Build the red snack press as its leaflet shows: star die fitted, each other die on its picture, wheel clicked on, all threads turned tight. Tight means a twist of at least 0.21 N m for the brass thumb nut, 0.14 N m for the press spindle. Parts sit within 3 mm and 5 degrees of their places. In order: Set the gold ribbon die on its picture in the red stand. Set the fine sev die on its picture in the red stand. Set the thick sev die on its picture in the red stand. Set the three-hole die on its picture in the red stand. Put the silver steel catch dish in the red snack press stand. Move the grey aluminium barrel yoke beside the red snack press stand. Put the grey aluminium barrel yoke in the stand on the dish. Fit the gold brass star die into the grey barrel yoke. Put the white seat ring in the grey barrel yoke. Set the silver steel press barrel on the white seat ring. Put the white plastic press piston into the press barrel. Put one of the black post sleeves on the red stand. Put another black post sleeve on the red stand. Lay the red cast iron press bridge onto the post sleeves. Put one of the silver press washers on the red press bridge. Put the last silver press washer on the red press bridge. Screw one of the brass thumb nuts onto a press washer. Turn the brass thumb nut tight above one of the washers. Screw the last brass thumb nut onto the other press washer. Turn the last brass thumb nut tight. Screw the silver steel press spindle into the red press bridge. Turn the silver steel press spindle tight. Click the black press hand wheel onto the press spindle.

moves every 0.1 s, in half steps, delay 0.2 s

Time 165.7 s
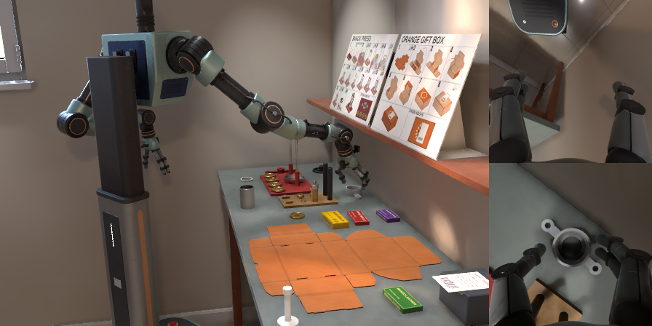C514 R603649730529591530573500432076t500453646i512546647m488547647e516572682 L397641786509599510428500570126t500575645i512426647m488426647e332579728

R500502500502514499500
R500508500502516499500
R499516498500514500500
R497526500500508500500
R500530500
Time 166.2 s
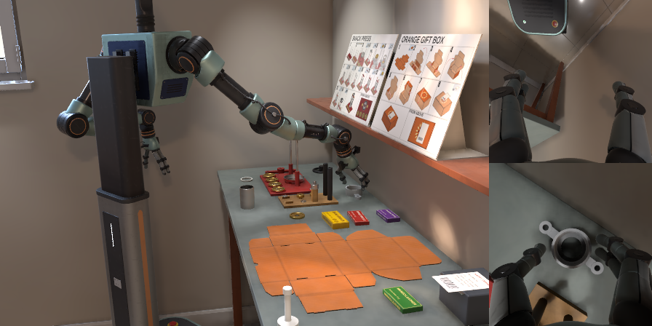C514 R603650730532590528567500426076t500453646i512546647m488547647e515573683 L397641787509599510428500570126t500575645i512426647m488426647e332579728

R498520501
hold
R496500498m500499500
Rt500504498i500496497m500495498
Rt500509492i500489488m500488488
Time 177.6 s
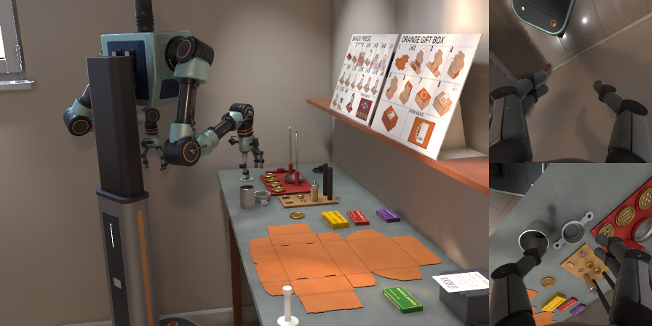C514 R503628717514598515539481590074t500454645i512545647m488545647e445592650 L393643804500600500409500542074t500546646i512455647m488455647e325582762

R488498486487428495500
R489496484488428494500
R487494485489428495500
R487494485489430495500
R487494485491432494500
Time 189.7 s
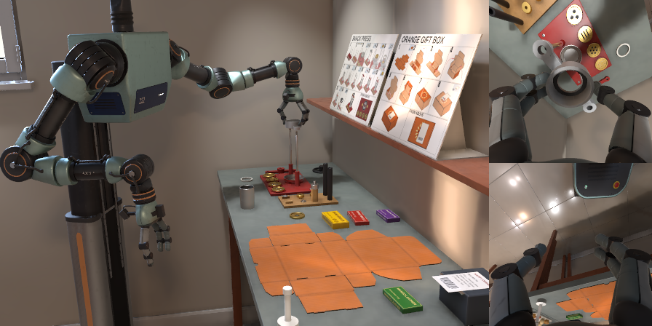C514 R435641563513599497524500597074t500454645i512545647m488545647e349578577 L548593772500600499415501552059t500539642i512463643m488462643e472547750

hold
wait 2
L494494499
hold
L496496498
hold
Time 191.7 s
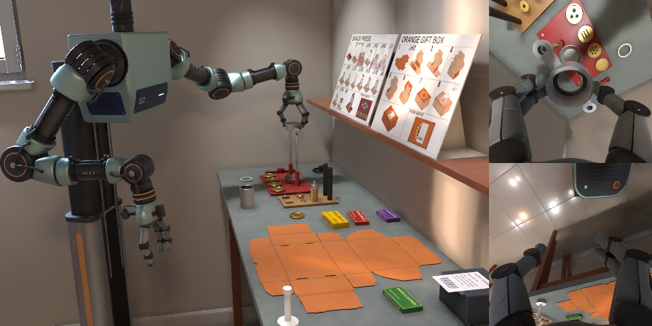C514 R435641563513599497524500597074t500454645i512545647m488545647e349578577 L547596772500600499415501552059t500539642i512463643m488462643e471548751

L497520500
L497546500
L498562497
L498568497
L496570498
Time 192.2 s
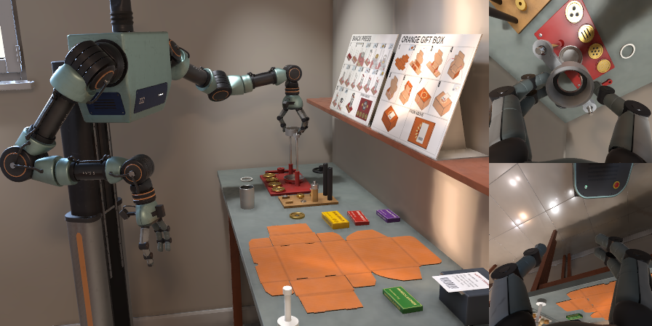C514 R435641563513599497524500597074t500454645i512545647m488545647e349578577 L547603772501600499415501552059t500539642i512463643m488462643e471550750

L497570500502500499500
L497570500
L498568497
L498566497
L499562498
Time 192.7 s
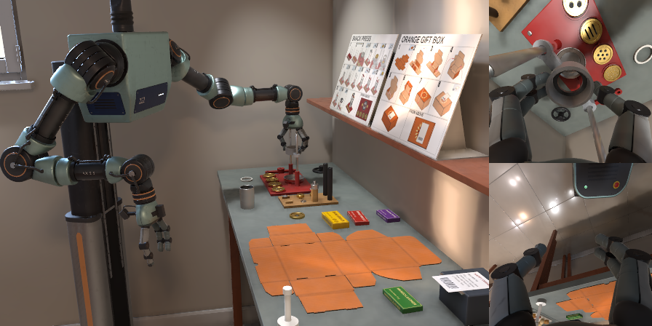C514 R435641563513599497524500597074t500454645i512545647m488545647e349578577 L547625772500600499415501552059t500539642i512463643m488462643e473558743

L499544498
L497526500t500485497i500512497m500513497
L497510500t500495499i500504499m500504499
Lt500501501i500499501m500499501
Lt500502503i500498504m500498504
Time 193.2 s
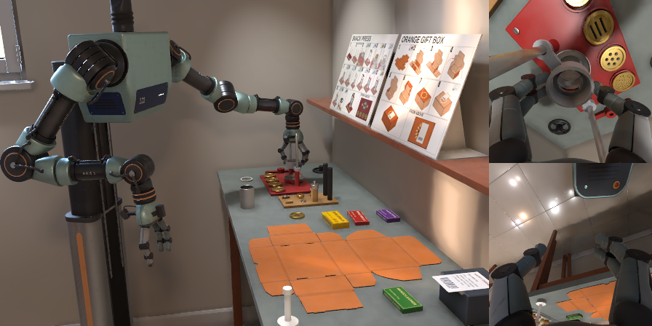C514 R435641563513599497524500597074t500454645i512545647m488545647e349578577 L547637772501600500415501552060t500539642i512463643m488461643e477559738

Lt500502503i500498504m500498504
hold
Li500499501m500499501
Lt500502500i500497500m500498500
Lt500503500i500496500m500497500
hold
Lt500502500
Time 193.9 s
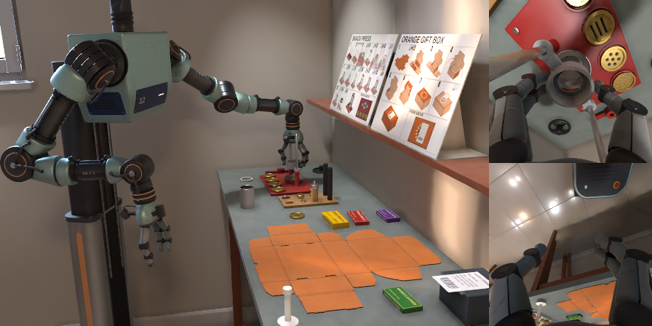C514 R435641563513599497524500597074t500454645i512545647m488545647e349578578 L547637772501600500415501552070t500544645i512457647m488456647e477559738

L497492500t500497496i500504494m500504494
L498468497t500495493
L500442493t500495493i500504493m500505493
L503432483497498502500t500496495i500504493m500504493
L507434468495496506500t500501502i500502498m500502498
L510442454496496505500t500496501i500503501m500503501
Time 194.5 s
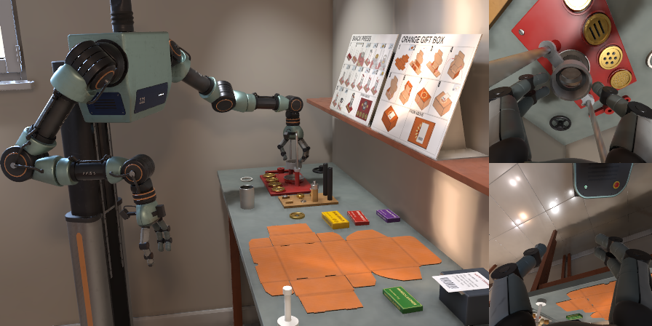C514 R435641563513599497524500597074t500454645i512545647m488545647e349578577 L548629771500600500415500552060t500540639i512462640m488462640e475559741

L506454442498498504500t500501500i500501497m500501497
L499468428500500503500t500497494
L493478412501502502500t500494498i500504498m500504498
L487498404501504502500t500500498i500500499m500500499
L484514397500506500500t500499500i500501500m500501500
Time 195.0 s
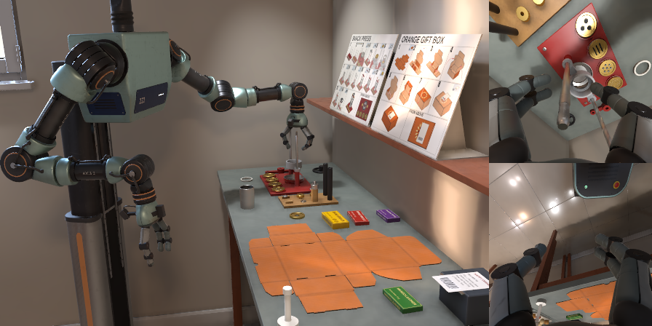C514 R435641563513599497524500597074t500454645i512545647m488545647e349578578 L549617755497600498414498550054t500537636i512465635m488465635e473561741

L485526398500506497500t500495499i500505498m500505498
L486532400500508497500t500500499i500499500m500499500
L488536399500508500500t500502498m500498500
L487538401500508500500i500496500
L487540401500508497500m500498500
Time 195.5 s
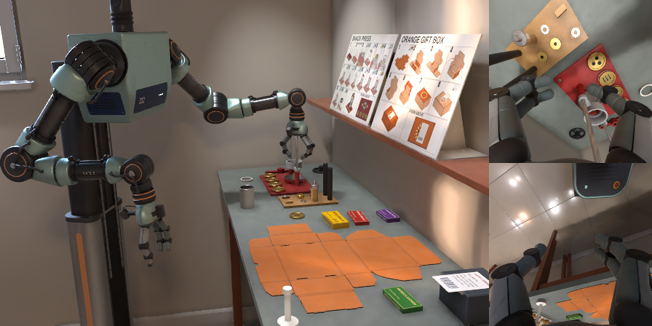C514 R435641562513599497524500597074t500454645i512545647m488545647e349578578 L546623728498600500417498556048t500533635i512468635m488468635e468574731

L486540403500508497500
L485540401499508498500
L484540404499508498500
L486542403499508498500
L487542404502508499500
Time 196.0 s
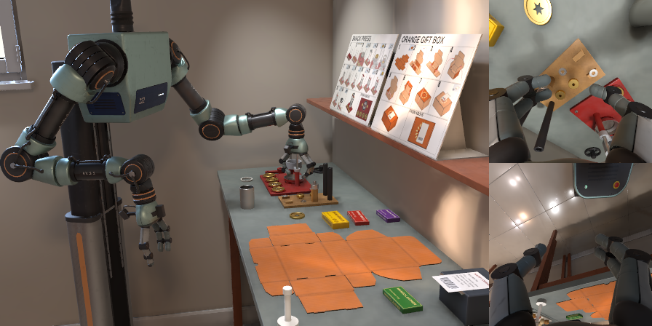C514 R435641562513599497524500597074t500454645i512545647m488545647e349578578 L543635701499600500421499562053t500536634i512465635m488465635e465585711

L486546407502508499500
L487552414499508498500
L489548439499506498500
L494538463
L496524481
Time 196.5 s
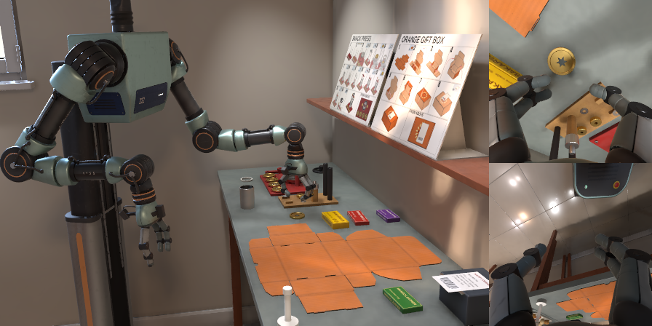C514 R435641562513599497524500597074t500454645i512545647m488545647e349578578 L540648676500600500426500567053t500536633i512465634m488465635e462590692

L498510494
hold
hold
hold
hold
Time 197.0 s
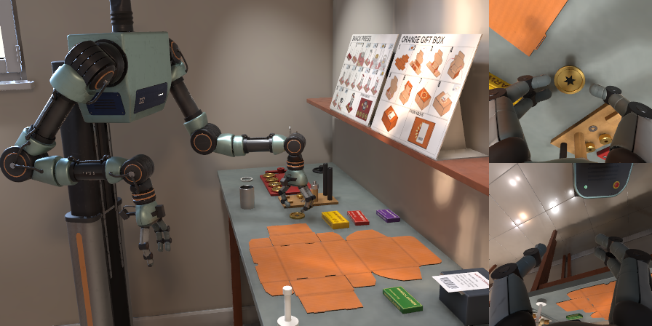C514 R435641562513599497524500597074t500454645i512545647m488545647e349578578 L540653673500600500427500568053t500536633i512465634m488465635e462590689

L498498501
L500498503
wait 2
L498498501
hold
L498502501
L498514501
L501526502
L501530502500502500500
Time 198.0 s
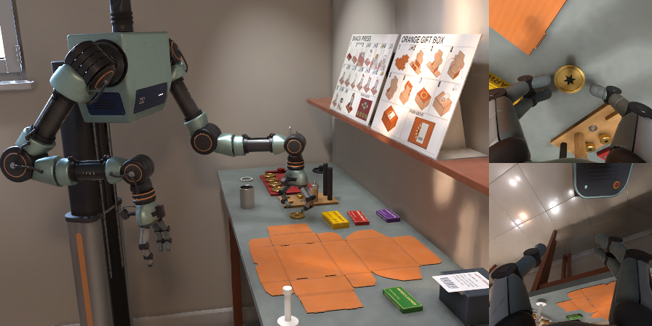C514 R435641562513599497524500597074t500454645i512545647m488545647e349578578 L540654673500600500427500568053t500536633i512465634m488465635e462590690

L498528501t500497497i500504496m500504496
L497520500t500495496i500505496m500505496
L497510500i500505497
L498506501t500500502i500500501m500499501
Lt500498502i500501501m500501501
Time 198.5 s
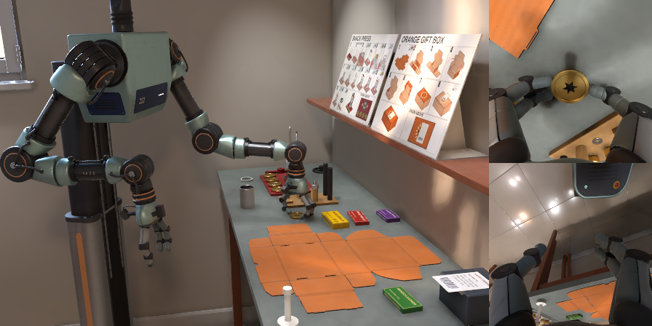C514 R435641562513599497524500597074t500454645i512545647m488545647e349578578 L540661673500600500427500568048t500534631i512468631m488468632e463590689

Lt500495501i500503500m500503500
Lt500494500i500504500m500504500
Lt500494498i500505498m500505498
hold
hold
L497500500
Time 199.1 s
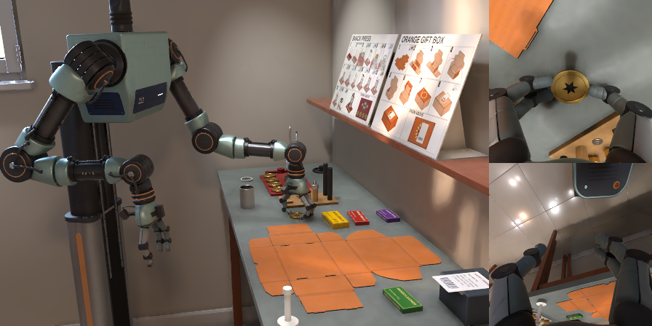C514 R435641562514599497524500597074t500454645i512545647m488545647e349578578 L540661673500600500427500568047t500533631i512468632m488468632e464589689

L497494500
L498486501
L500478503
L496460508
L494442519499498498500
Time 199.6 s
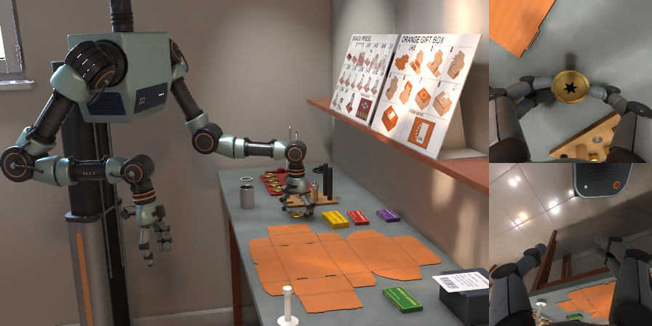C514 R435641562513599497524500597074t500454645i512545647m488545647e349578578 L540660673500600500427500569047t500533631i512469631m488469631e463590689

L491442550498496497500
L487448582499496496500
L483462597498496497500
L482470603497494495500
L483474605497494495500
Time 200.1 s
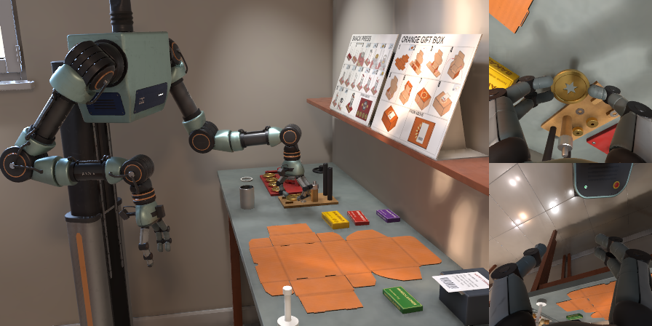C514 R435641562513599497524500597074t500454645i512545647m488545647e349578577 L538646689503600499425503566047t500533631i512469631m488469631e458590705

L482476603497494495500
L480476601497496495500
L480476601497496495500
L481476599497496495500
L481478599497494495500
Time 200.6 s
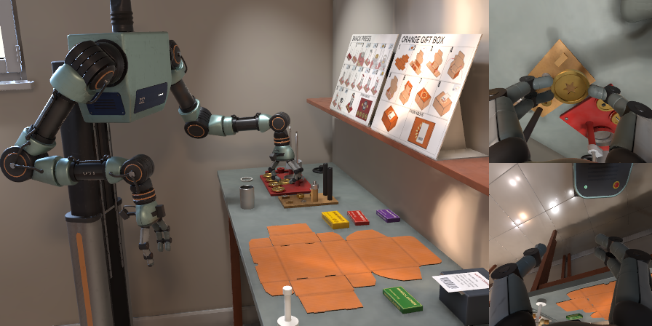C514 R435641562513599497524500597074t500454645i512545647m488545647e349578577 L533639718508600496422509562047t500533631i512469631m488469631e450579736

L482478600497496495500
L482478603497496495500
L483476605497496495500
L486476600497496495500
L495476601498494497500
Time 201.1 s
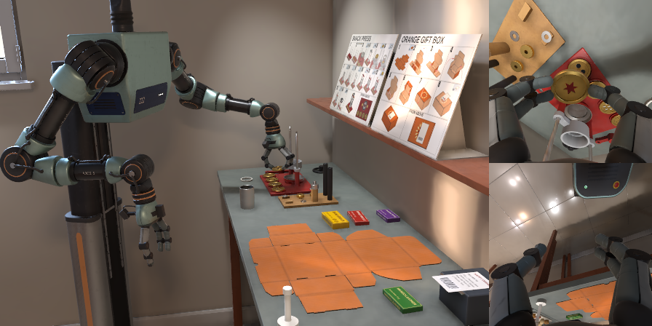C514 R435641563513599497524500597074t500454645i512545647m488545647e349578577 L529634746513599493420515559047t500533631i512469631m488469631e446553760

L505478594499494498500
L519482580500494503500
L533488558502496506500
L538494544504496509500t500493497i500505498
L543500526507500510500
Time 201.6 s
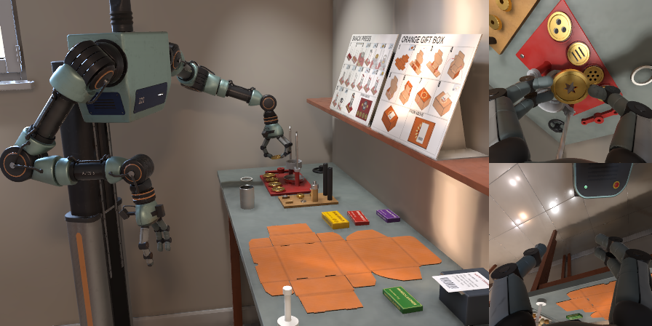C514 R435641563514599497524500597074t500454645i512545647m488545647e349578577 L532629770513599492417515554047t500533631i512469631m488469631e450547761

L547508508508502511500
L547512497508504511500
L546514490510506510500
L537512486510508510500
L521506488
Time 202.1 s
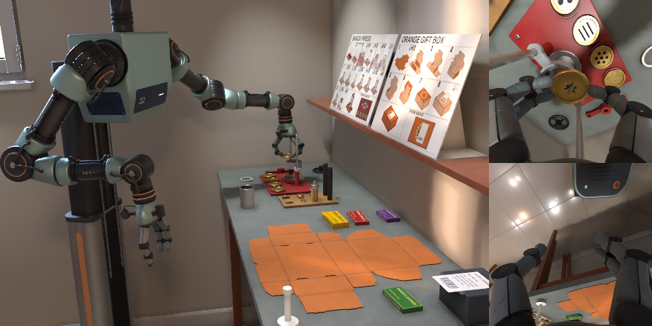C514 R435641563513599497524500597074t500454645i512545647m488545647e349578577 L544632774503600497418504557047t500533630i512469631m488469631e470559744

L509500492504502502500
hold
hold
L497496500
hold
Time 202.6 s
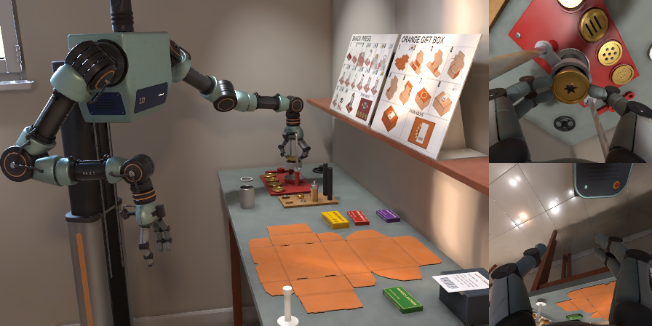C514 R435641563513599497524500597074t500454645i512545647m488545647e349578577 L548633772500600500419500559047t500533630i512469631m488469631e477559739

L498500497
L498506497
L498510497t500496499i500503499m500503499
Lt500499500i500501500m500501500
Lt500501500i500499500m500499502
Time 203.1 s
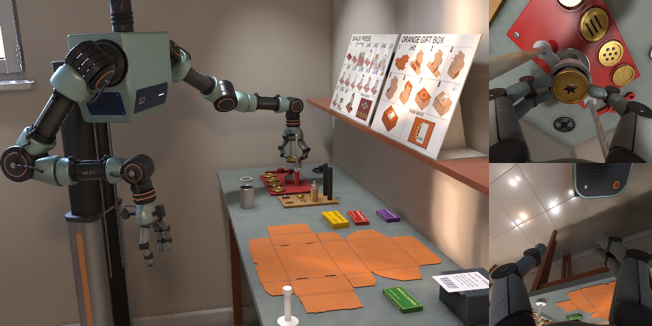C514 R435641563513599497524500597074t500454645i512545647m488545647e349578578 L548635772500600500419500559047t500533630i512469631m488469631e478559738

Lt500502503i500497502m500497504
Lt500503505i500496504m500496506
Lt500502504i500497504
Lt500502503
Lm500496503
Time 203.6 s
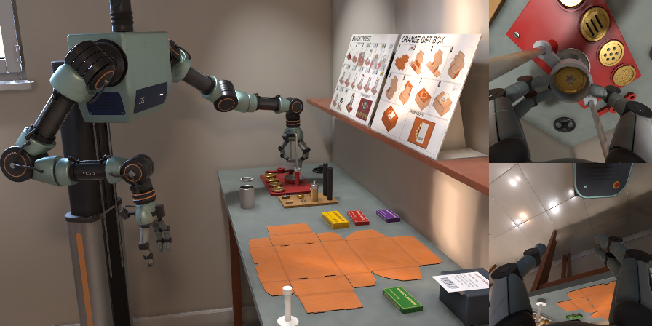C514 R435641562514599497524500597074t500454645i512545647m488545647e349578578 L548634772501600500419500559052t500535634i512464634m488467636e478559738

Lt500501500m500495503
hold
Lt500502499m500494503
L497504500t500502498m500494502
L496502498m500493502
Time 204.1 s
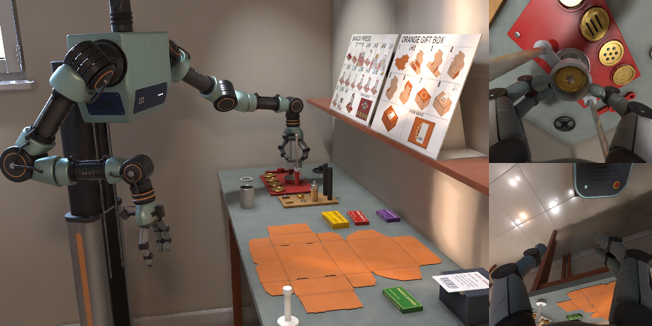C514 R435641562514599497524500597074t500454645i512545647m488545647e349578578 L548634772501600500419500559052t500535634i512464635m488467637e477559738

L496500498t500501500
L496494498t500500502
L496486498t500500503i500499502m500501499
L496480498t500501503m500503499
L497478500m500503498
